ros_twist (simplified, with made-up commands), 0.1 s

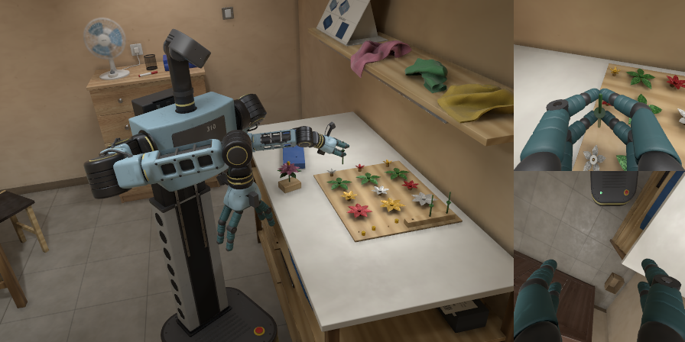R 503 -140 327, 0 0 -100, 0 100 0, 112, tips 19 -66 131, 19 66 131, -19 66 131, -19 -66 131. L 144 660 126, 22 84 -50, 97 -25 0, 0, tips 19 7 130, 19 -7 130, -19 -9 131, -19 10 131. Base. Camera 1199 -626 956, -69 53 -48, 64 76 -8

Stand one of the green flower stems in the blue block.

right_twist: {linear: {x: 0.000, y: 0.000, z: 0.000}, angular: {x: 0.00, y: 0.00, z: 0.00}}
right_gripper: {position: 0.112}
right_thumb: {thumb_x: 0.000, thumb_y: 0.000, thumb_z: 0.000}
right_index: {index_x: 0.000, index_y: 0.000, index_z: 0.000}
right_middle: {middle_x: 0.000, middle_y: 0.000, middle_z: 0.000}
right_ring: {ring_x: 0.000, ring_y: 0.000, ring_z: 0.000}
left_twist: {linear: {x: -0.235, y: 0.057, z: 0.009}, angular: {x: -0.05, y: -0.02, z: 0.60}}
left_gripper: {position: 0.000}
left_thumb: {thumb_x: 0.000, thumb_y: 0.000, thumb_z: 0.000}
left_index: {index_x: 0.000, index_y: 0.000, index_z: 0.000}
left_middle: {middle_x: 0.000, middle_y: 0.000, middle_z: 0.000}
left_ring: {ring_x: 0.000, ring_y: 0.000, ring_z: 0.000}
cmd_vel: {linear: {x: 0.000, y: 0.000}, angular: {z: 0.00}}
